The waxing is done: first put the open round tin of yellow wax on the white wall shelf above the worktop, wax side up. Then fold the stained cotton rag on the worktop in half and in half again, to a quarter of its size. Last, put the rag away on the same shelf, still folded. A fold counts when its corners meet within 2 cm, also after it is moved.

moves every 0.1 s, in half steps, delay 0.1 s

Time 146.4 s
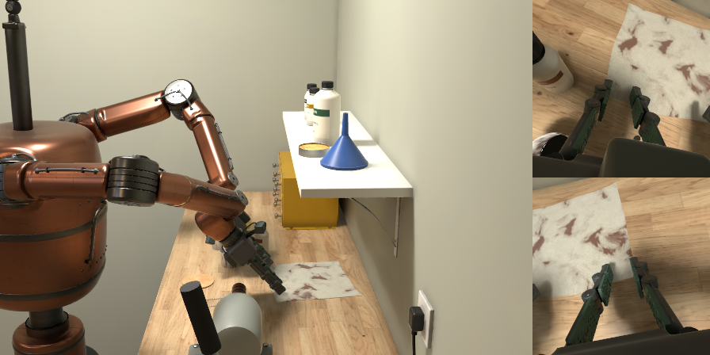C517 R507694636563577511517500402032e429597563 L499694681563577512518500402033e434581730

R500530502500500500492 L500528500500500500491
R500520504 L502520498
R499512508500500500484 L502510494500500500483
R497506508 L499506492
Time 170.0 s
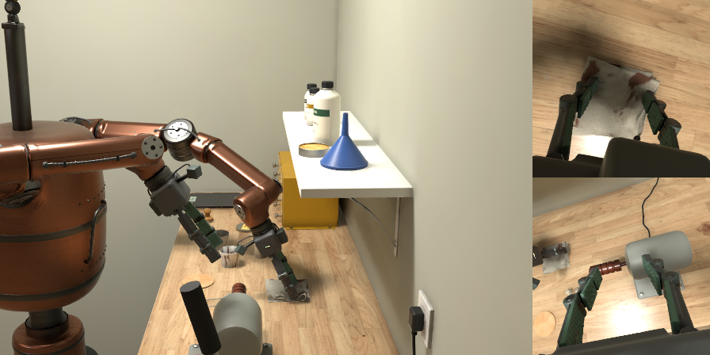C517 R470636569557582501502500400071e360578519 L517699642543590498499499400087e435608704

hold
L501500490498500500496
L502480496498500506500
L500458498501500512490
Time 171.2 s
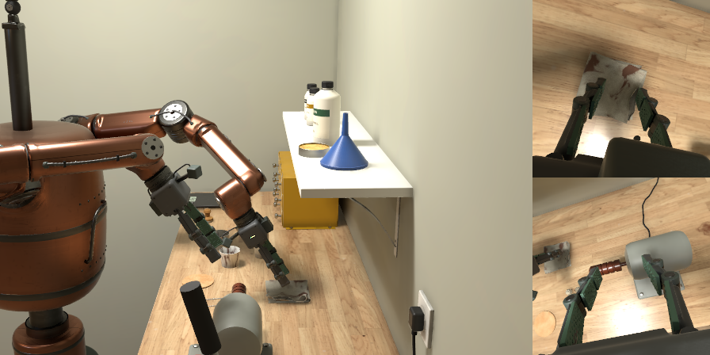C517 R470636569557582501502500400071e360578519 L508686639556583499499500400049e433586704

L464486499
hold
L494496500500498498500
hold
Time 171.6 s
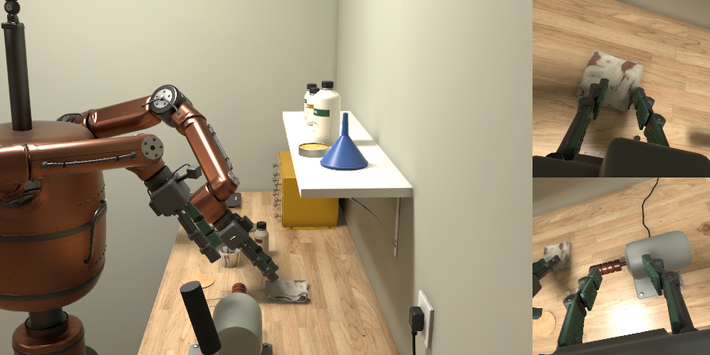C517 R470636569557582501502500400071e360578519 L502684638566576499499500400045e430580700

L500500502
hold
L498510504500500496491
L497530508499500490500
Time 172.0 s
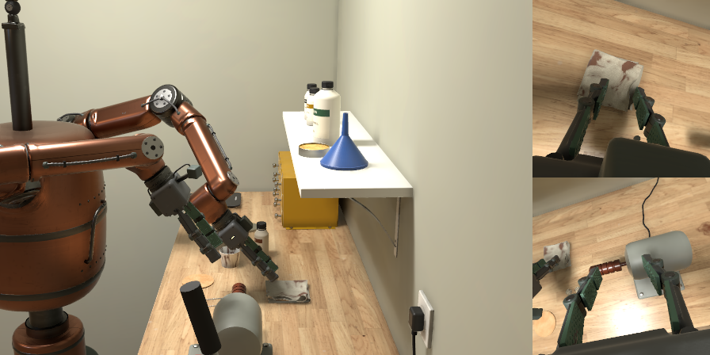C517 R470636569557582501502500400071e360578519 L502684638565576500499500400045e430580700

L497546508501500488489
L496554502501500488500
L498550494
L497546488
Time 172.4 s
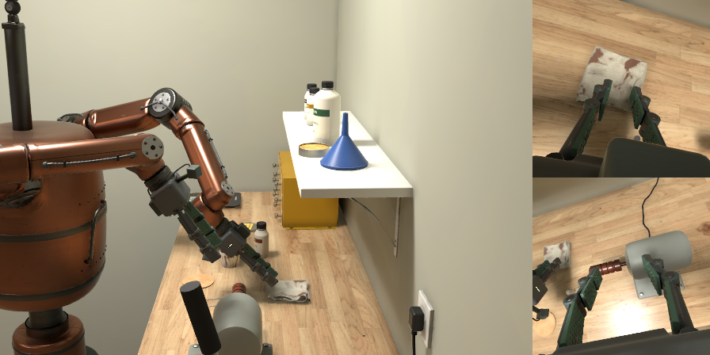C517 R470636569557582501502500400071e360578519 L502691639570571500499500400034e429584696

L497540488
L497536492e499526482
L500526498500500500491e499518488
L500516504
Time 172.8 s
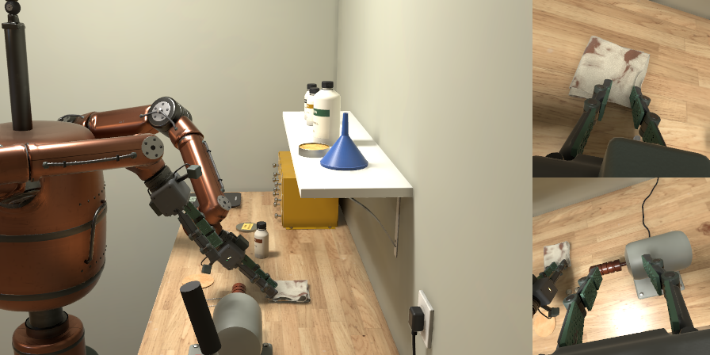C517 R470636569557582501502500400071e360578519 L502698637571571500500500400034e429589692

L499510508500500500490
L499510512500500500490
L499510514500500502490
L499510514500500502490
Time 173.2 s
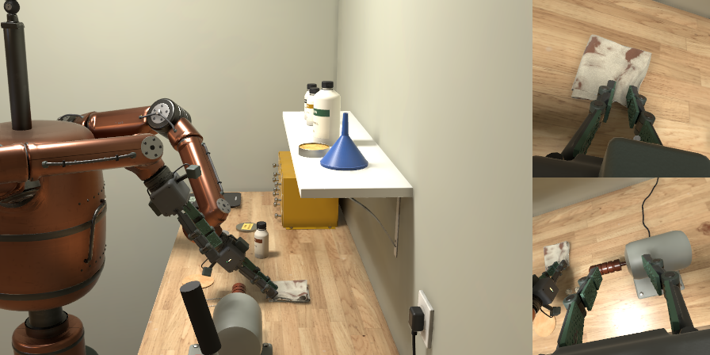C517 R470636569557582501502500400071e360578519 L502698638571570500499500400017e429588693

L499510514500500502493
L499510514500500502495
L499510512
hold
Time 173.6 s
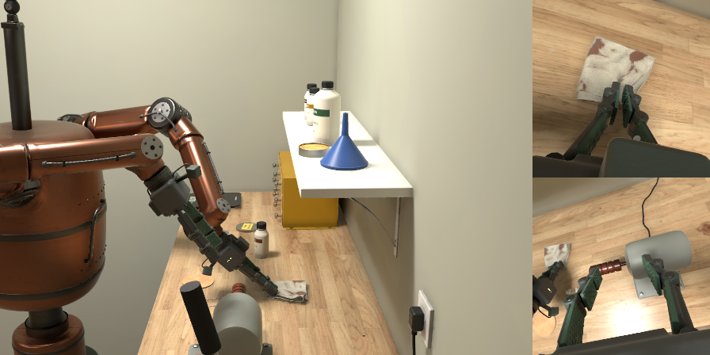C517 R470636569557582501502500400071e360578519 L502698640571570499499500400007e430588694

L498500506
L496482506
L494462504
L492440503
